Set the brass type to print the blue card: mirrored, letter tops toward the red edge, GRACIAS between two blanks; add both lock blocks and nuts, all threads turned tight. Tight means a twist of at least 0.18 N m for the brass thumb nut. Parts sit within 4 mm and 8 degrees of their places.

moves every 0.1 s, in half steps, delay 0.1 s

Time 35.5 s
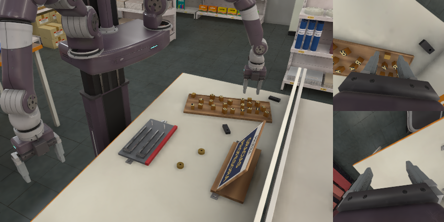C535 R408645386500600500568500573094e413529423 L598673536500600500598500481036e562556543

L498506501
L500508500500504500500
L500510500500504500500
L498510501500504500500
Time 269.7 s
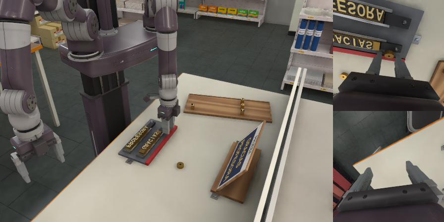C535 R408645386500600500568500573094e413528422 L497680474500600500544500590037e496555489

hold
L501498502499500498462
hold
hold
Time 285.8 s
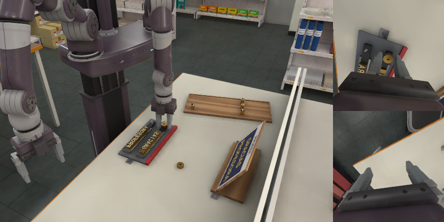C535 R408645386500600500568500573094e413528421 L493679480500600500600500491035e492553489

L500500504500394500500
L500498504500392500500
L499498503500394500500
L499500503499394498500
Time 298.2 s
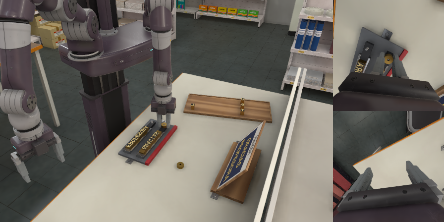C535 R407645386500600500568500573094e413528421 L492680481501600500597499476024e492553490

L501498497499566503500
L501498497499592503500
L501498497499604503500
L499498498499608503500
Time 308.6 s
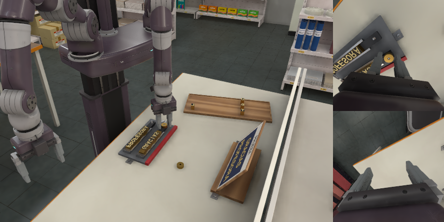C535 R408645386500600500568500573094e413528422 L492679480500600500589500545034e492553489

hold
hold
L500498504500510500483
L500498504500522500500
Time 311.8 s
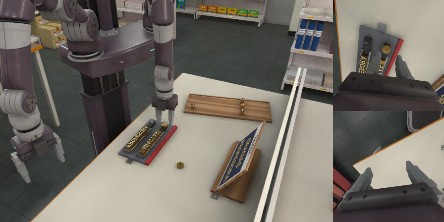C535 R408645386500600500568500573094e413528422 L494672475500600499596500471041e494546485

L509498476500482500500
L509498476500480500500
L511498472500476500500
L511498465500474500500
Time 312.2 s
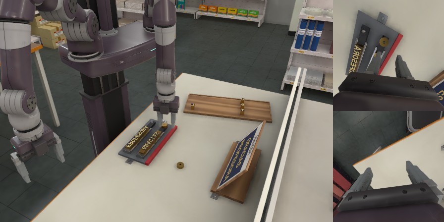C535 R408645386500600500568500573094e413528422 L496672469501600500599499486041e495546481

L510498463499472503500
L513498464498472501500
L515498463500470500500
L519498444500456500500
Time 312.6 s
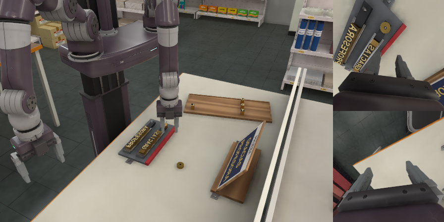C535 R408645386500600500568500573094e413528422 L499672461500600500600500508041e497548481

L529498417499436498500
L534500402499426498500
L536502398499422498500
L533512405497428499500
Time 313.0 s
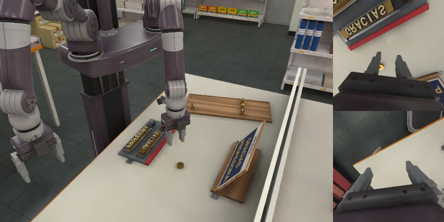C535 R408645386500600500568500573094e413528422 L505673440500600501582500557041e500557479

L527524418497436499500
L519528444497454499500
L513526471497476499500
L505516490497490499500
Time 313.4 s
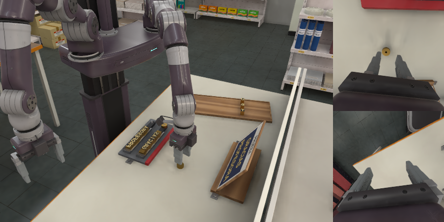C535 R408645386500600500568500573094e413528422 L510678427500600501557500582041e501573477

hold
hold
hold
L497500502
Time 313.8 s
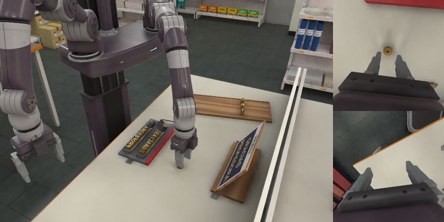C535 R408645386500600500568500573094e413528422 L510679427500600500556500583041e501574477

L495502503500502500500
L491504505500504500500
L490506504
L490506504
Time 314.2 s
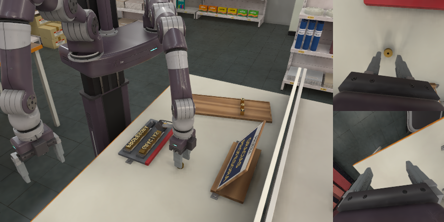C535 R408645386500600500568500573094e413528422 L508680427500600500558500582041e500575477

L493506504
L496506505
L499508503
L499510503
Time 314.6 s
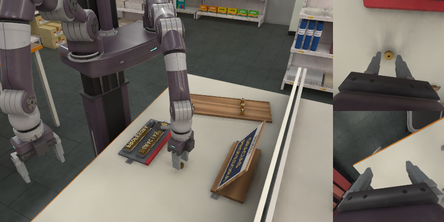C535 R408645386500600500568500573094e413528422 L507682427500600500558500582041e500577477

L500510504
L500508504
L499508503
L499510503
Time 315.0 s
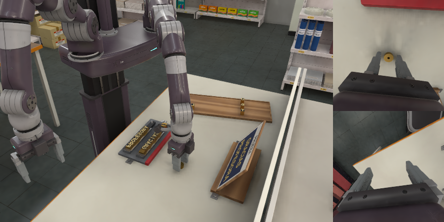C535 R408645386500600500568500573094e413528422 L507685427500600500558500582041e500580477

L499510503
L499508503
L499498503
hold
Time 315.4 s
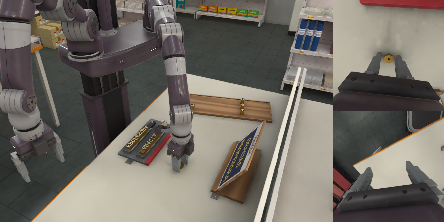C535 R408645386500600500568500573094e413528422 L507685427500600500558500582041e500581478

hold
hold
hold
hold
hold
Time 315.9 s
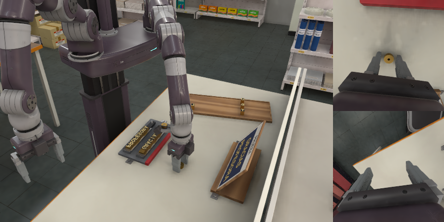C535 R408645386500600500568500573094e413528422 L507685427500600500558500582041e500581478

L499496503500500500460
L499496503500500500460
L499498503500500500467
hold
L500496504
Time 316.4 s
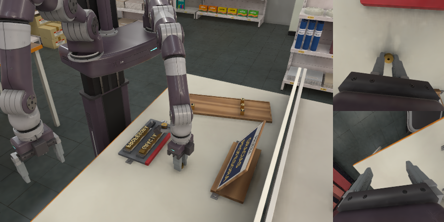C535 R408645386500600500568500573094e413528422 L507685427500600500558500582024e500581478

L500486504
L499472503
L497456507500496500500
L495448515500490500500
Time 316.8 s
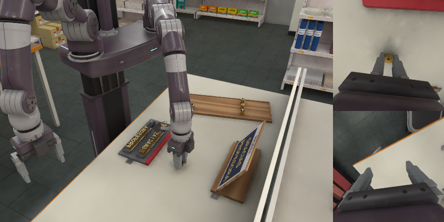C535 R408645386500600500568500573094e413528422 L507680427500600500557500582024e500574477

L486454534500472500500
L473464559500452500500
L462480580502434499500
L457492594503422501500
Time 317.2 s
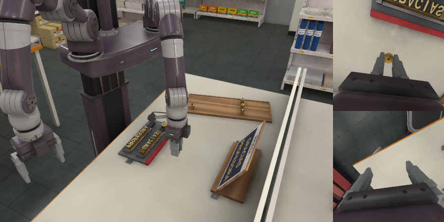C535 R408645386500600500568500573094e413528422 L502673438501600499526501596024e497558478

L454496601501416502500
L454498601500414500500
L454498601500416500500
L457498597501420502500
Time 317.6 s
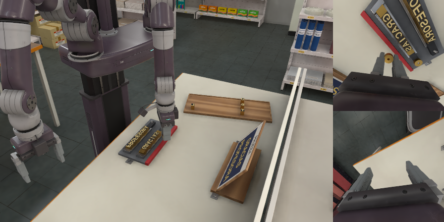C535 R408645386500600500568500573094e413528422 L492673459500600499464501593024e491549480

L466498575503436501500
L477500550503458501500
L484500538500468500500
Re498502497 L484498536500470500500e483498515
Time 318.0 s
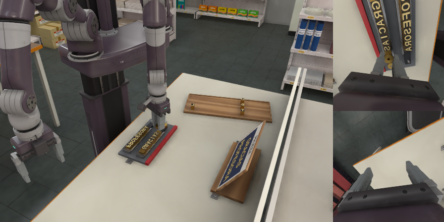C535 R408645386500600500568500573094e413528422 L486673472500600500432500573024e487546481

Re498502497 L484498538500470500500e485500528
Re498502497 L481500545500466500500e482504544
Re498502497 L475506558500454500500e479508558
L475510562500452500500
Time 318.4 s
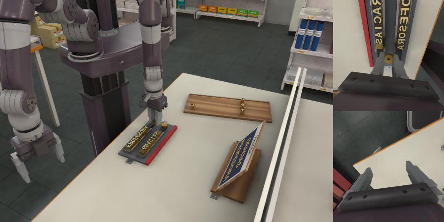C535 R408645386500600500568500573094e413528422 L482673481500600499414501551024e483547490

L482512547501468502500
L491512527503484501500
L497508514
L500502507500498500500
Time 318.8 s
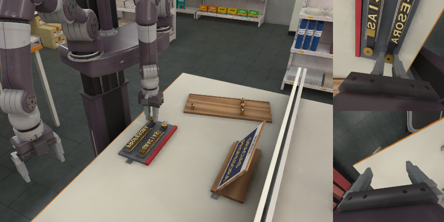C535 R408645386500600500568500573094e413528421 L479676487500600500407500537024e480549496

hold
hold
hold
L500500504
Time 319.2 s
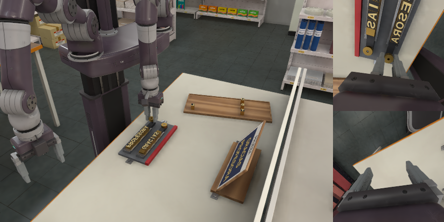C535 R408645386500600500568500573094e413528421 L479676487500600500407500536024e481549497

L499502503
L499506503
L499510503
L499510503
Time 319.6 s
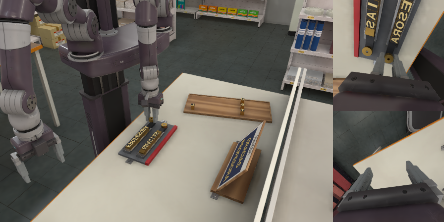C535 R408645386500600500568500573094e413528421 L479677487500600500407500536024e480551496

L500510504
L499498503
hold
hold
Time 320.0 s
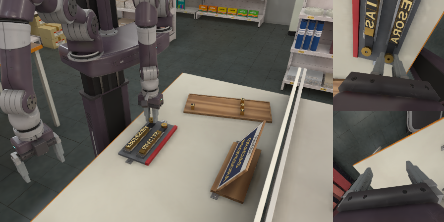C535 R408645386500600500568500573094e413528421 L479677487500600500407500536024e480551496

hold
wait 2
L500500504
hold
L500502504
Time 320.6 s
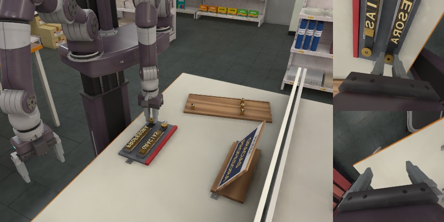C535 R408645386500600500568500573094e413528421 L479677487500600500407500536024e480551497

hold
L500500504
L501498506
L502500503
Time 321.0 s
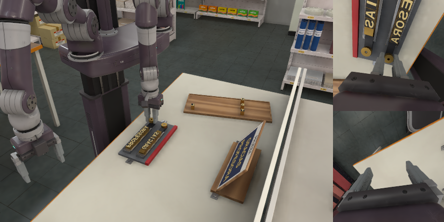C535 R408645386500600500568500573094e413528421 L479678488500600500407500536024e480551497

L500500500
L499498498
L499498498
hold
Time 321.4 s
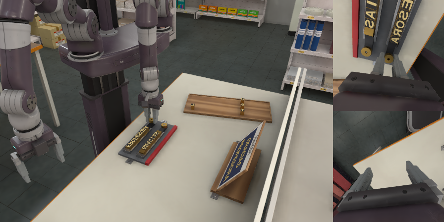C535 R408645386500600500568500573094e413528421 L479678487500600500407500536024e480552496

L498500497
hold
L499498498
L500498500
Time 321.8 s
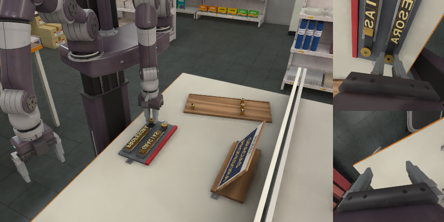C535 R408645386500600500568500573094e413528421 L479678487500600500407500536024e480552496

hold
hold
hold
L501502502
L501504502
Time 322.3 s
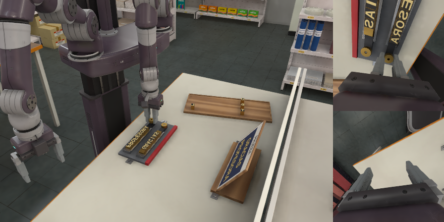C535 R408645386500600500568500573094e413528421 L479678487500600500407500536024e480552496

L499502503
L499500503
hold
hold
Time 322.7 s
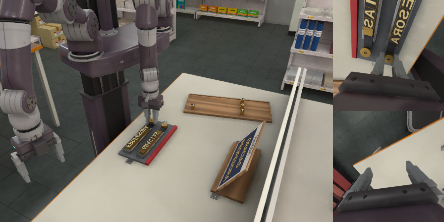C535 R408645386500600500568500573094e413528421 L479679488500600500407500536024e480553497

L501498502500546500500
L501498502500592500500
Re499502498 L499500503500606500500e501502502
L499500503501608502500
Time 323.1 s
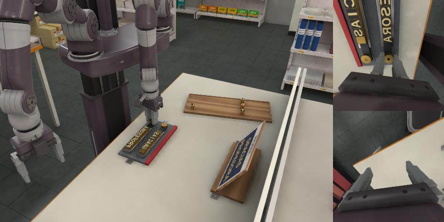C535 R408645386500600500568500573094e413528421 L479679488500600499447501585024e480553496

L499500503501608502500
L499500503500602500500
L499500503500578500500
L499500503500552500500
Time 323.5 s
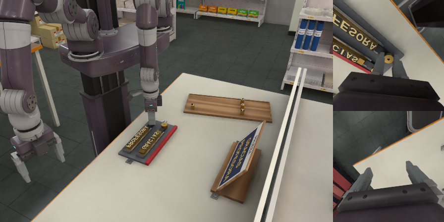C535 R408645386500600500568500573094e413528421 L479679487500600499507501600024e481553497

L499500503500538500500
L499500503500536500500
L499500503500536500500
L499500503500540500500
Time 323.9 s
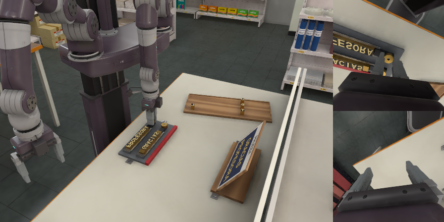C535 R408645386500600500568500573094e413528421 L479679487500600499535501594024e481553497

L499500503500564500500
L499500503501592502500
L500500504501606502500
L500500504500608500500
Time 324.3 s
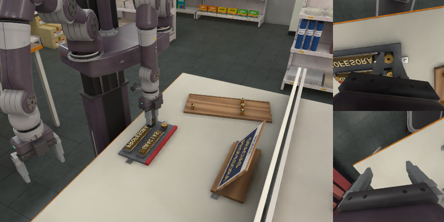C535 R407645386500600500568500573094e413528421 L479679487500600499589500546024e481553497

L500500504500608500500
L500500504502608499500
L500500504502608499500
L500500504500608500500
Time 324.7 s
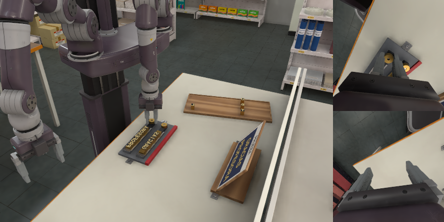C535 R408645386500600500568500573094e413528421 L479679487500600500597500475024e480553497

L502500503500608500500
L502500503502608499500
L502500503500606500500
L502500503500608500500
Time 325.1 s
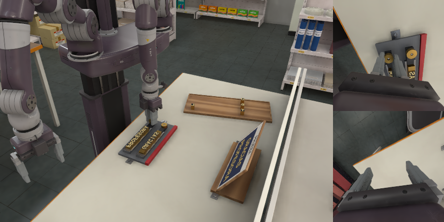C535 R407645386500600500568500573094e413528421 L479679487500600500548500412024e480553497

L504500502502608499500
L504500502500608500500
L504500502500606500500
L504500502500604500500
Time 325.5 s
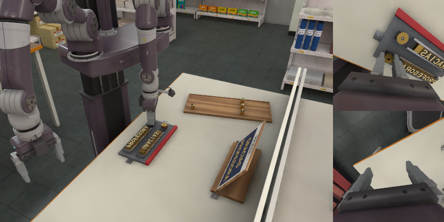C535 R407645386500600500568500573094e413528421 L479679488500600500468500405024e480553497

L504500502500578500500
L503500501500550500500
L503500501500536500500
L503500501500534500500
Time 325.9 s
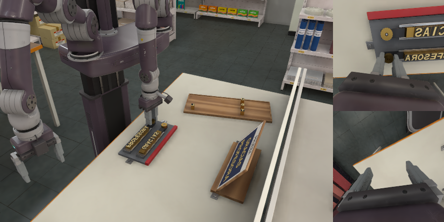C535 R407645386500600500568500573094e413528421 L479679488500600500429500430024e480553497

L503500501500534500500
L503500501500540500500
L503500501500564500500
L503500501500584500500
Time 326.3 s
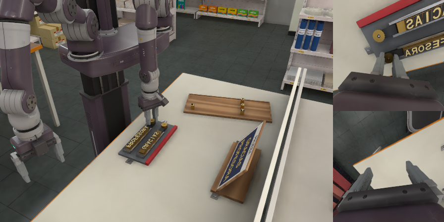C535 R407645386500600500568500573094e413528421 L479679488500600500408500460024e480553497

L503500501500560500500
hold
L502500499500502500500
hold
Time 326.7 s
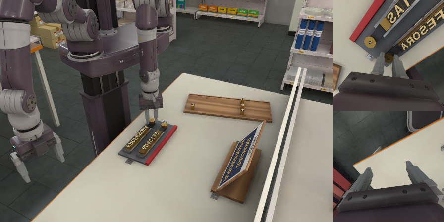C535 R407645386500600500568500573094e413528421 L479679488500600500401500486024e480553497

hold
L501498502500500500500
hold
hold
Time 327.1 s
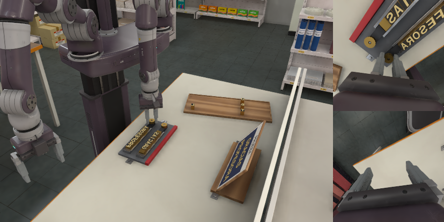C535 R408645386500600500568500573094e413528421 L479679488500600500401500487024e480553497

hold
L499498503500500500500
hold
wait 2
L501498502500490500511
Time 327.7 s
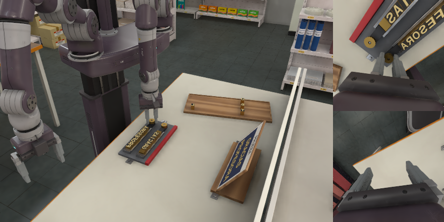C535 R408645386500600500568500573094e413528421 L479679488500600500401500488024e480553497

L501500502500450500500
L503500501500410500500
L501500502500394500500
L500500504499390498500
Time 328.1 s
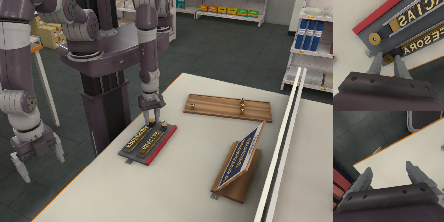C535 R408645386500600500568500573094e413528421 L479679487500600500417500445035e481553497

L500500504499392498500
L499498503500394500500
L499498503500394500500
L502500503500392500500
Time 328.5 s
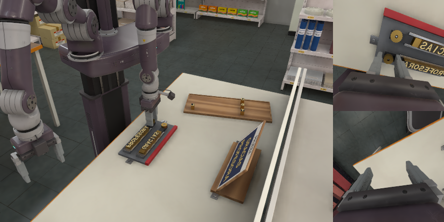C535 R408645386500600500568500573094e413528421 L479679487500600500484500401035e480553497

L500500504500392500500
L499498503499394498500
L499498503499392498500
L499498503500392500500
